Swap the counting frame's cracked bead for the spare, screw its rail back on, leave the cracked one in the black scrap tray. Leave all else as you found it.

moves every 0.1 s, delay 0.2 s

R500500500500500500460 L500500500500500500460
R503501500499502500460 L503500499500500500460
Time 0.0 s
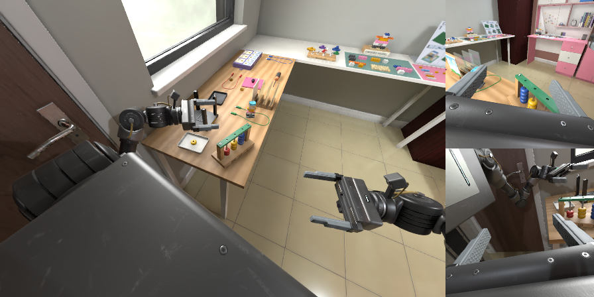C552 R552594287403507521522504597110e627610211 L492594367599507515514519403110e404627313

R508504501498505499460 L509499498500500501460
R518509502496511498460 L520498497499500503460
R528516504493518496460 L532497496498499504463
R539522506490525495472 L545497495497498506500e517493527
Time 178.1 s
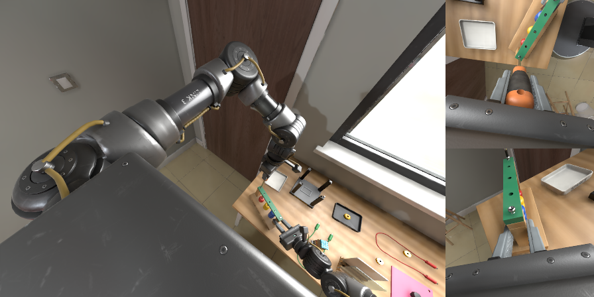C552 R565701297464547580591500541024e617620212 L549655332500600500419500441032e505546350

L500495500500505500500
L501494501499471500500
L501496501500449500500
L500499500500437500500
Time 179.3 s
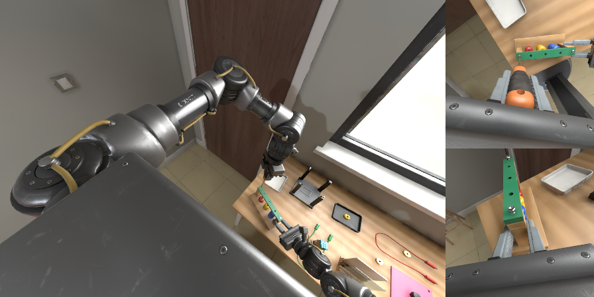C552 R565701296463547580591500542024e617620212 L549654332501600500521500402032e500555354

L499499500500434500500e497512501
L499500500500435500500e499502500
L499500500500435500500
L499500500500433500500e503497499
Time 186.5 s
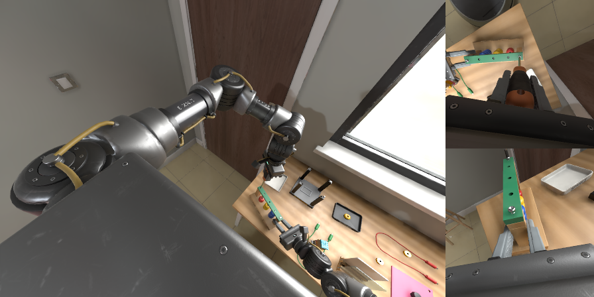C552 R565701297463547580591500541024e618620212 L548655332500600500487500599032e499560354

L499503501500549500500
L499503501500563500500
L500503501501565500500e508485496
L500503501501566500500
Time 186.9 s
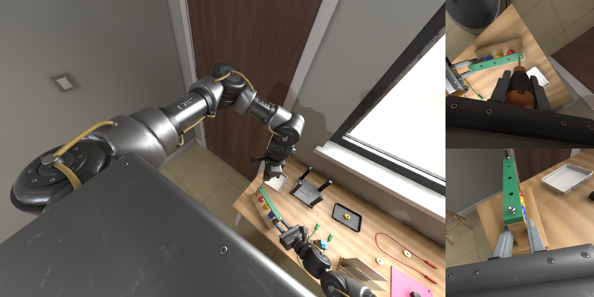C552 R565701297463547580591500541024e617620212 L548656332500600500516500599032e499558354

L500503501501567500500
L500503501501567500500e509485494
L500503501501565500500
L501503501501565500500
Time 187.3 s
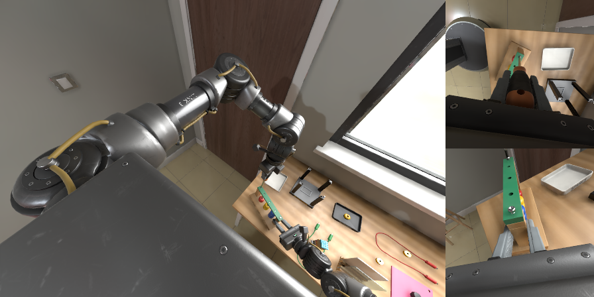C552 R565701297463547580591500541024e618620212 L548655332500600500586500551032e501552353

L501503501501566500500e506495495
L501503500501566500500
L500503500501566500500e503499498
L500503500500566500500e502498499
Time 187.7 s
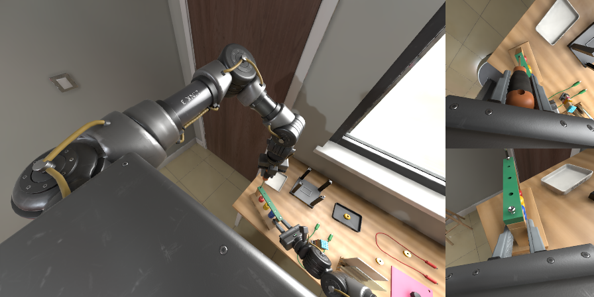C552 R565701297464547580591500541024e618620212 L549655332500600500595500468032e504547351

L500503500500566500500e499503501
L500503500500566500500e499504501
L500503500500566500500
L500503500500566500500e499502502
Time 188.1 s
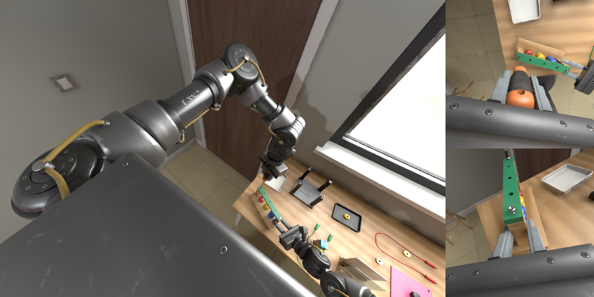C552 R565701297463547580591500541024e617620212 L549655332500600500536500407032e505546350

L499503499500566499500
L499503499500566499500e498504502
L499503500500566500500e500501500
L499503500500566500500e499503501
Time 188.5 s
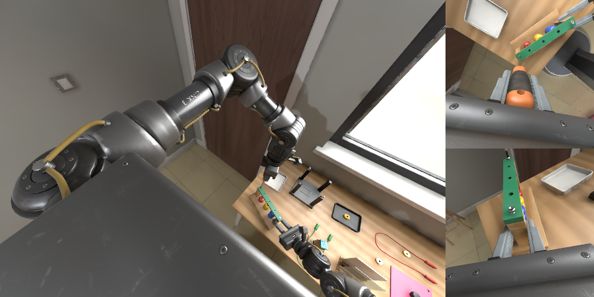C552 R565702297463547580591500541024e617620212 L549656332500600500451500413032e505547350

L499502500500560500500
L499498500500535500500
L500495500500505500500
L500494500500472500500
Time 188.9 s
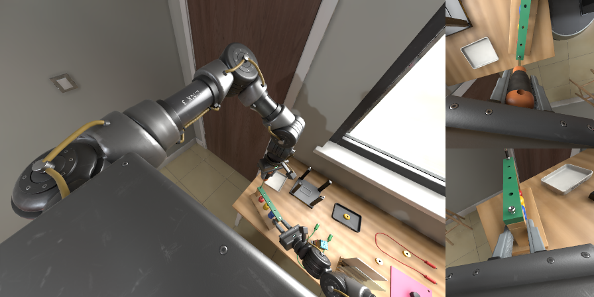C552 R564702297463547580591500541024e617620212 L549656332500600499402500479032e505546350

L501497500500449500500
L500499501500437500500
L500500501500434500500
L500500501500435500500
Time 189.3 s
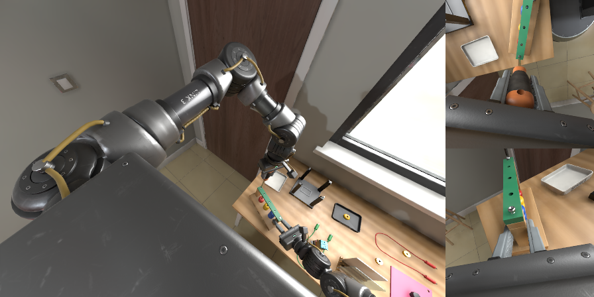C552 R564702296463547580591500542024e617620212 L549655332500600500410500457032e504547351

L500500500500435500500
L500500501500434500500
L500499501500434500500e495513503
L499500500500434500500e496508502
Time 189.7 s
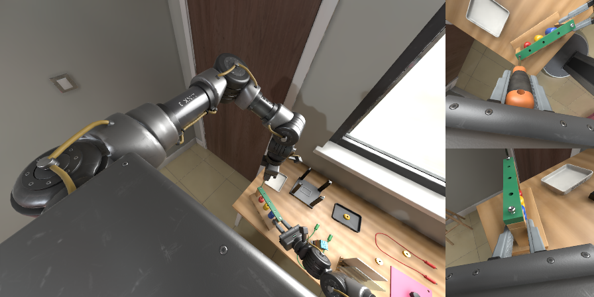C552 R565702296463547580591500542024e617620212 L549655332500600500477500403032e501554353

L499499500500434500500
L499500500500434500500
L499500501500434500500e497512501
L499500500500434500500e499504500
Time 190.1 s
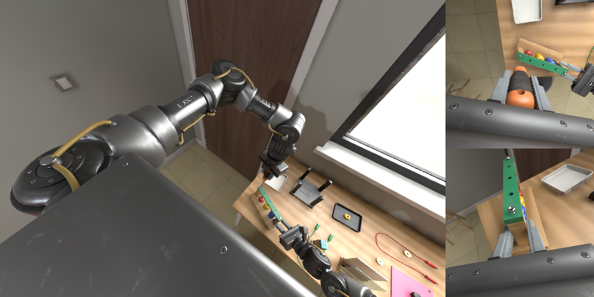C552 R564701296463547580591500541024e617620212 L549654332501600500560500420032e499557354

L499500500500434500500e502502499
L499500499500433500500e503497499
L499500500500433500500
L499499500500433500500e500497500
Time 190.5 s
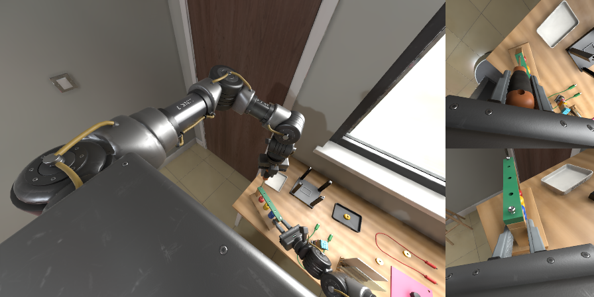C552 R565701296463547580591500542024e617620212 L548654332500600501600500497032e498560354

L499499500499434500500e500500500
L500499499500434500500e502495499
L499500498500436500500e499502500
L500500499500445500500e502498499
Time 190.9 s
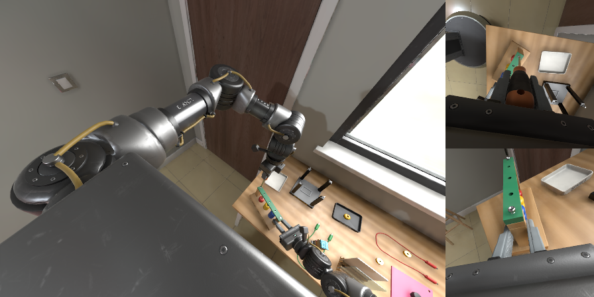C552 R565701296463547580591500542024e617620212 L548654332500600501565500576032e498560354

L500501500499458500500e500497500
L500502500500476500500
L499503500500490500500
L499505500
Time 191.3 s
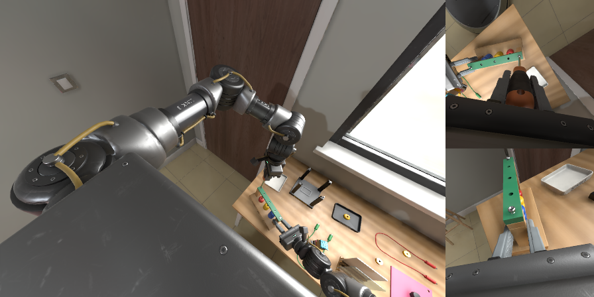C552 R565702296463547580591500542024e617620212 L548655332499600500496500600032e499560354

L499505500
hold
hold
L500503501500524500500
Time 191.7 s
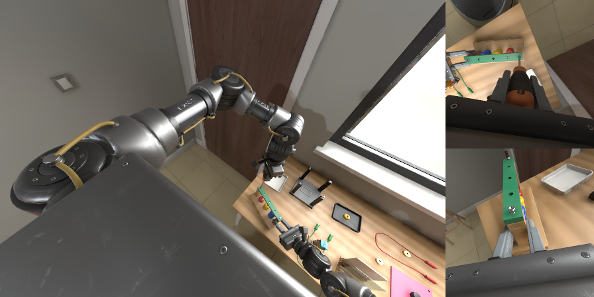C552 R565702297463547580591500542024e617620212 L548656332500600500487500599032e498561354

L500503501500549500500e505490498
L500503501500563500500
L500503500501565500500
L500503500501565500500e509484495
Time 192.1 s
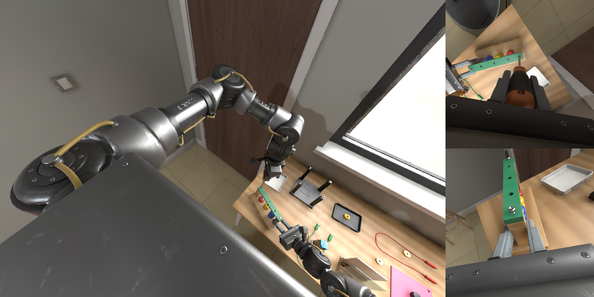C552 R565701297463547580591500541024e617620212 L548656332500600500516500599032e499559354

L500503501500566500500
L500503501500566500500
L500503500500565500500
L500503500501566500500e510486492
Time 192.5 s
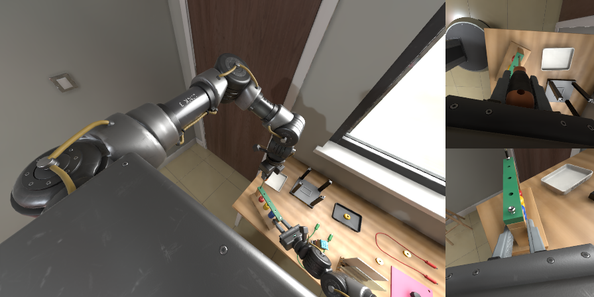C552 R565701297463547580591500541024e618620212 L548655332500600500586500551032e502552353

L500503500501566500500e508489494
L500503500501566500500e505495496
L500503500500566500500e501503499
L500503500500565500500
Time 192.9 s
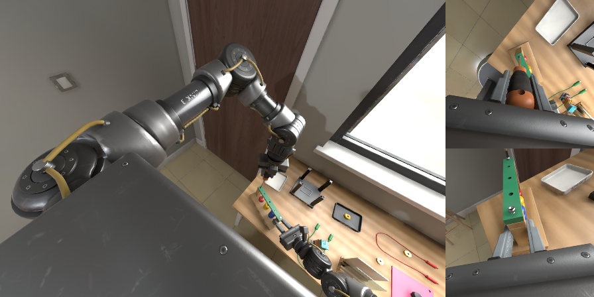C552 R565701297464547580591500541024e618620212 L549655332500600500595500467032e504546351

L500503500500565500500e500503500
L500503500501565500500e501503500
L500503500500566500500e501502500
L499503500500566500500e500503500
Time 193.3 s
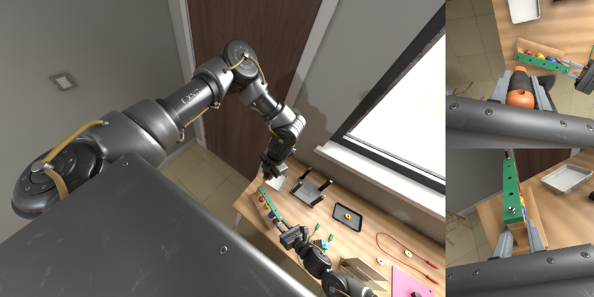C552 R565700296464547580591500541024e618619212 L549654332500600500536500407032e505545350

L499503500500566500500
L499503500500566500500e499504501
L499503500500566500500
L499503500500566500500e500502501
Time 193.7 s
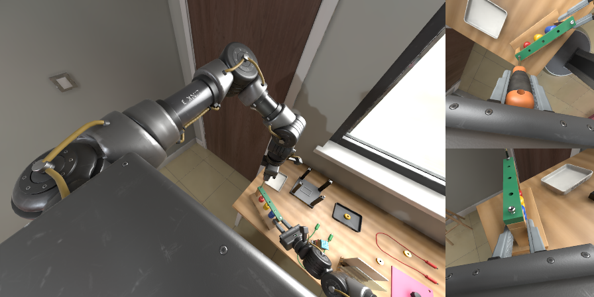C552 R565700297464547580591500541024e618619212 L549655332500600500452500413032e505545350

L499502500500560500500
L499499500
L499495500500505500500
L500494500500471500500
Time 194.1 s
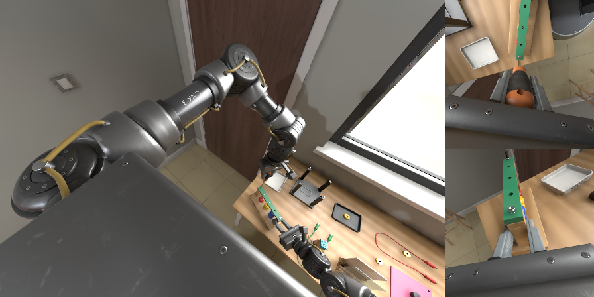C552 R565702297463547580591500541024e617620212 L549656332500600499402500479032e506546350

L501496500500449500500
L500499501500437500500
L500500500500434500500
L500499501500434500500
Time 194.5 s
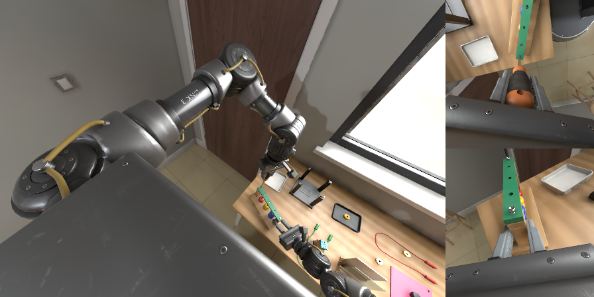C552 R565702296463547580591500542024e617620212 L549655332500600499410500457032e504547351

L500500500500434500500
L500500501500434500500
L500500501500434500500e495514503
L500500501500434500500e499508501
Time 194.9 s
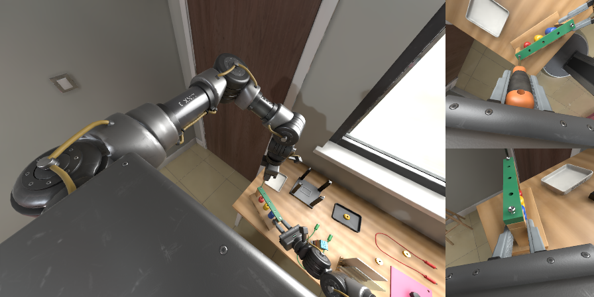C552 R565702296463547580591500542024e617620212 L549655332500600499476500403032e501554353

L499500500500435500500
L499499500500434500500
L498500500500434500500
L499500501500434500500e500502500
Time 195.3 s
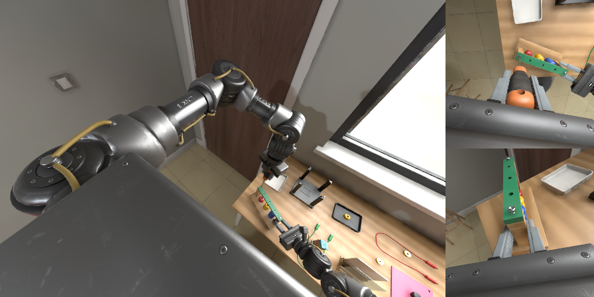C552 R564701296463547580591500542024e617620212 L549654332501600500561500420032e499557354

L499500500500434500500
L500499500500434500500e503495499
L499500499500433501500
L499499500500434501500e501496499
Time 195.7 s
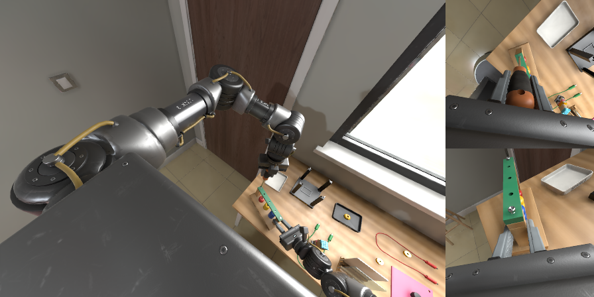C552 R565701296463547580591500541024e618620212 L549654332501600501600500496032e498560354

L499500499500434500500e499500500
L499499500500434500500e501495500
L499500499500435500500e500502500
L500499499500445500500e500498500
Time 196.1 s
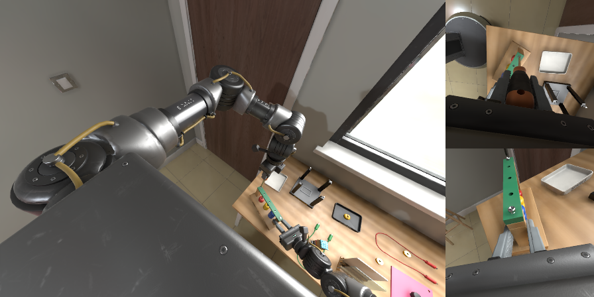C552 R565701296463547580591500542024e617620212 L548654332499600501566500576032e498560354

L500501499500458500500e502497499
L500503499500476500500
L499504500
L499505500500498500500
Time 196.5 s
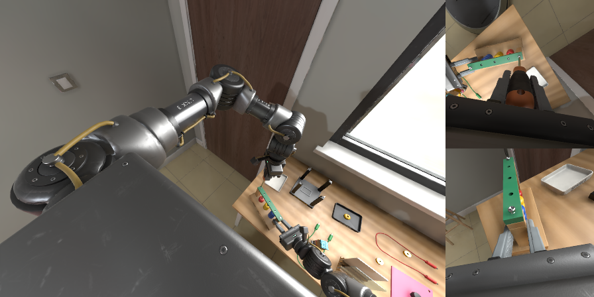C552 R565701296463547580591500542024e617620212 L548654332499600500497500600032e499559354

L499505500
L499504500500500500500
hold
hold
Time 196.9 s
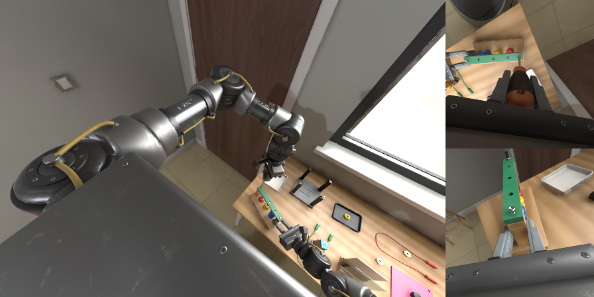C552 R565701296463547580591500542024e617620212 L548656332500600500487500599032e499560354

L500503501500524500500
L500503501500548500500e505490498
L500503501500564500500
L500503501500565500500
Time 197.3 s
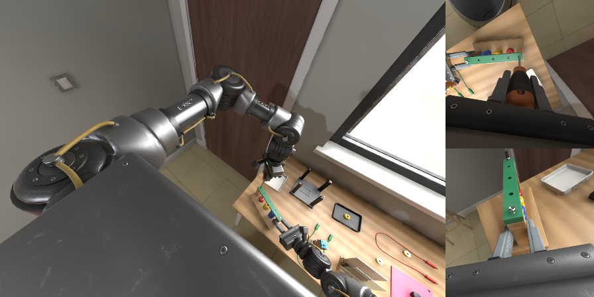C552 R565701297463547580591500542024e617620212 L548656332500600500496500600032e499560354

L500503501501566500500e508484495
L500503501501566500500
L500503500501566500500
L500503501501566500500
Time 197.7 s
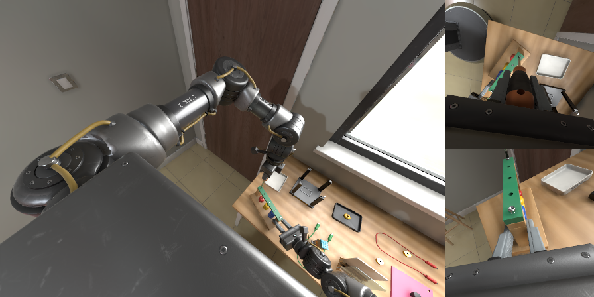C552 R565701297463547580591500541024e618620212 L548656332500600500572500569032e501554353

L500503501500566500500e509485493
L500503501500565500500e507491494
L500503500501565500500
L500503499501566500500e502501499
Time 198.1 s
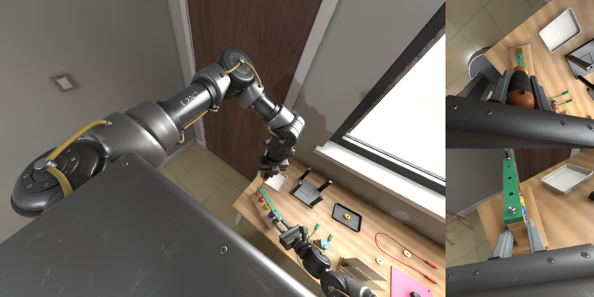C552 R565701297463547580591500541024e617620212 L549656332500600500599500488032e504548351

L500503500501567500500e502501499
L500503500500564500500e499506501
L500503500500550500500
L500500501500493500500e500499500
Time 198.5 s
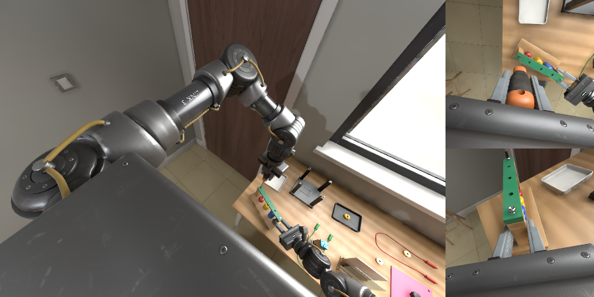C552 R564702297464547580591500541024e617620212 L549656332500600500556500417032e505547350

L500500501500476500500
hold
hold
hold
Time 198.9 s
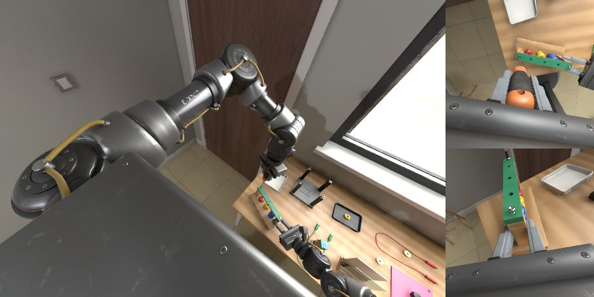C552 R565701296463547580591500542024e617620212 L549656332500600499542499409032e504547350

L500498500501502500500
L500496499501503500500
L500489499
L500484499
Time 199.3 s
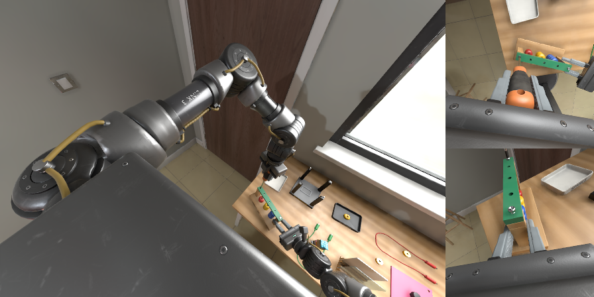C552 R565701296463547580591500542024e617620212 L549656332500600500541500409032e505546350

L501481499500498500500
L501483497500494500500
L503488492500484500500
L506495486500473500500
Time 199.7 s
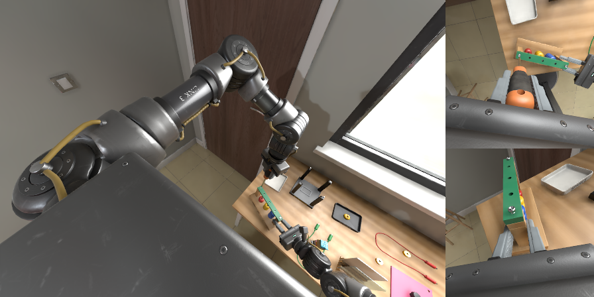C552 R565702296463547580591500542024e617620212 L549650332500600500542500409032e504542350

L509500480500460500500
L511501475500450500500e513512491
L512501472500444500500
L513500471500442500500
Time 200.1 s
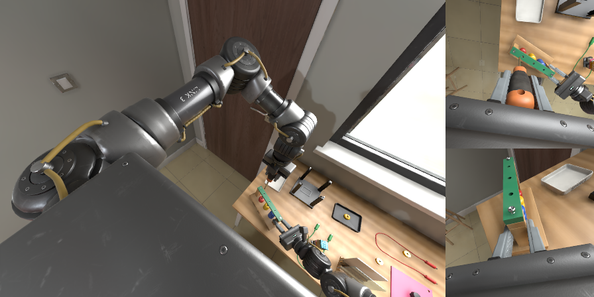C552 R565701296463547580591500542024e617620212 L552648326500600501575500433032e506543349

L513500471500441500500
L512501471499441500500
L512501471499441500500
L512501472500441500500e516512484
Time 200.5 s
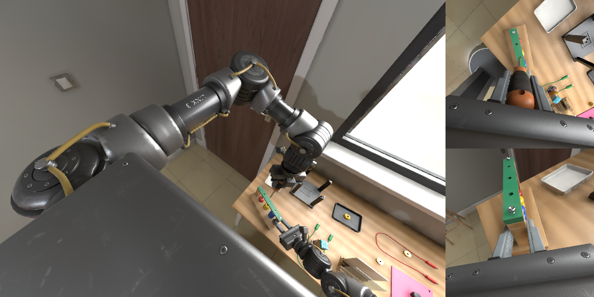C552 R565701296463547580591500542024e618620212 L557648314500600501600500505032e511549345

L513500471500441500500e518504481
L513500471500442500500e519505480
L511500473500447500500e517502481
L509501478500454500500e515501483
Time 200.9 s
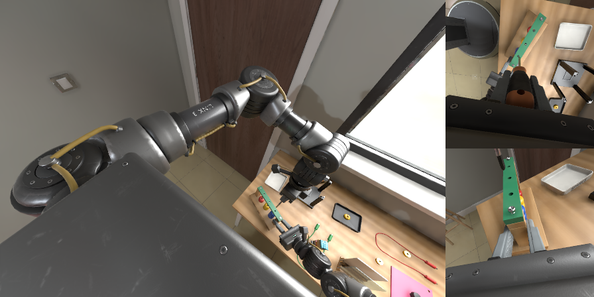C552 R565701296463547580591500542024e617620212 L562648303500600500566500575032e518554339

L507500485500466500500e509499488
L504500490499478500500
hold
L500500498500496500500
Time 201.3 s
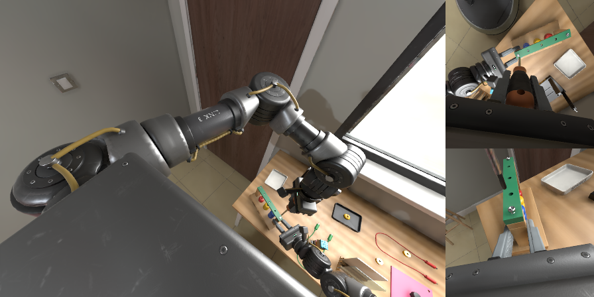C552 R564702297463547580591500542024e617620212 L565649295499600500516500599032e523555332

hold
hold
hold
L499503500
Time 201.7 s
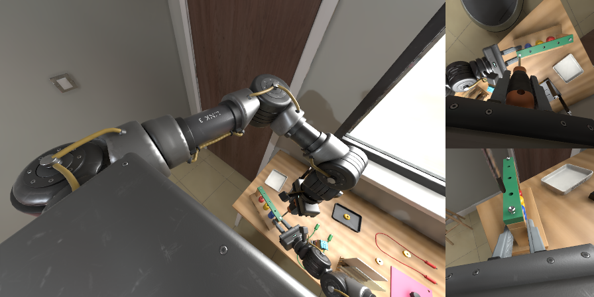C552 R565702296463547580591500542024e617620212 L565649294499600500510500600032e524556331

L499506501500500499500
L499509501
L499509501
L499508500
L499508500
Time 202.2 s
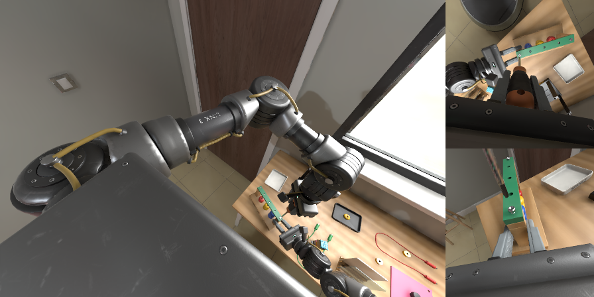C552 R565702296463547580591500542024e617620212 L565651295500600500510500600032e523558331

L500507500
L500506500500503500500
L500504500500518500500
L500503500500534500500
